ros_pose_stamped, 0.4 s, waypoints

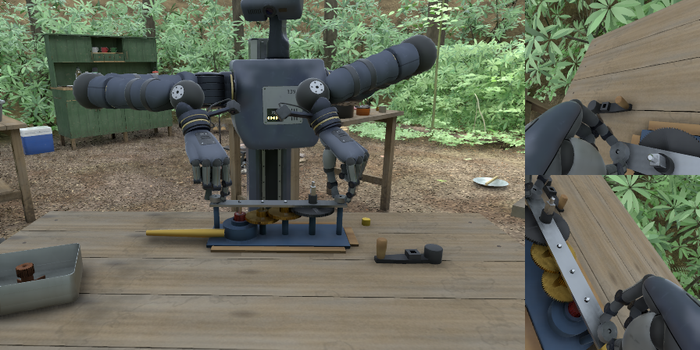R 518 -233 96, 0 0 -100, 94 33 0, 3, tips 2 32 124, 25 56 125, 7 45 69, -10 42 62, -21 41 56. L 570 21 97, -1 1 -100, -89 -46 0, 8, tips 14 -32 124, 15 -65 125, 6 -45 63, -10 -43 56, -22 -42 51. Base. Camera 1305 -274 360, -95 17 -27, 18 98 -1
right_pose: {position: {x: 0.5182, y: -0.2326, z: 0.0956}, orientation: {x: -0.579, y: -0.815, z: -0.001, w: 0.001}}
right_gripper: {position: 0.0030}
right_thumb: {thumb_x: 0.0017, thumb_y: 0.0325, thumb_z: 0.1241}
right_index: {index_x: 0.0247, index_y: 0.0565, index_z: 0.1252}
right_middle: {middle_x: 0.0069, middle_y: 0.0446, middle_z: 0.0689}
right_ring: {ring_x: -0.0099, ring_y: 0.0421, ring_z: 0.0616}
right_little: {little_x: -0.0214, little_y: 0.0406, little_z: 0.0558}
left_pose: {position: {x: 0.5695, y: 0.0211, z: 0.0966}, orientation: {x: -0.855, y: 0.518, z: 0.004, w: 0.001}}
left_gripper: {position: 0.0083}
left_thumb: {thumb_x: 0.0144, thumb_y: -0.0316, thumb_z: 0.1237}
left_index: {index_x: 0.0151, index_y: -0.0650, index_z: 0.1250}
left_middle: {middle_x: 0.0062, middle_y: -0.0448, middle_z: 0.0629}
left_ring: {ring_x: -0.0100, ring_y: -0.0426, ring_z: 0.0558}
left_little: {little_x: -0.0219, little_y: -0.0419, little_z: 0.0509}
base: {forward: 0.0000, left: 0.0000, turn_left: 0.000}

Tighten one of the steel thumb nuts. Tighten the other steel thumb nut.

right_pose: {position: {x: 0.5184, y: -0.2334, z: 0.0954}, orientation: {x: -0.581, y: -0.814, z: 0.000, w: 0.001}}
right_gripper: {position: 0.0000}
right_thumb: {thumb_x: 0.0195, thumb_y: 0.0483, thumb_z: 0.1176}
right_index: {index_x: 0.0187, index_y: 0.0435, index_z: 0.1182}
right_middle: {middle_x: 0.0069, middle_y: 0.0446, middle_z: 0.0690}
right_ring: {ring_x: -0.0099, ring_y: 0.0421, ring_z: 0.0608}
right_little: {little_x: -0.0219, little_y: 0.0406, little_z: 0.0559}
left_pose: {position: {x: 0.5705, y: 0.0180, z: 0.0973}, orientation: {x: -0.857, y: 0.516, z: 0.003, w: 0.000}}
left_gripper: {position: 0.0000}
left_thumb: {thumb_x: 0.0152, thumb_y: -0.0446, thumb_z: 0.1197}
left_index: {index_x: 0.0181, index_y: -0.0491, index_z: 0.1200}
left_middle: {middle_x: 0.0061, middle_y: -0.0444, middle_z: 0.0633}
left_ring: {ring_x: -0.0102, ring_y: -0.0427, ring_z: 0.0556}
left_little: {little_x: -0.0214, little_y: -0.0416, little_z: 0.0510}
